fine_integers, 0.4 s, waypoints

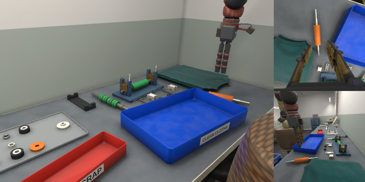R 515 -402 165, 0 1 -100, -36 93 1, 50. Base. Camera 28 470 434, 72 -58 -39, -62 -79 2
51497,-40244,16463,-5750,30822,115,4968,0,0,0

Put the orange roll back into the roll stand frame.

50405,-41661,6424,-5946,30854,-8,4970,17,4,-1
